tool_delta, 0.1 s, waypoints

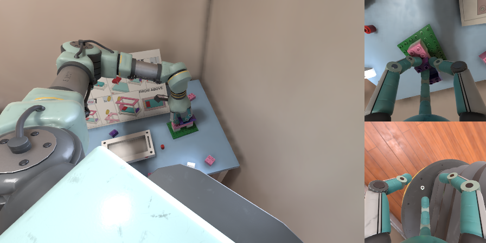R 133 1034 -302, -40 84 -38, -68 1 73, 60, tips 0 -38 147, 33 19 147, -33 19 147. L -10 613 462, 3 100 -1, -36 2 93, 16, tips 0 17 146, 14 -8 146, -13 -8 146. Base. Head 34 54. Camera 1460, 0 81 59, 100 0 0

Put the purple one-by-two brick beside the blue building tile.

R500500500500501500499t500499500i500500500m500500500 L500500504500500500484t500490496i484508491m516509490 B500500500 E499500
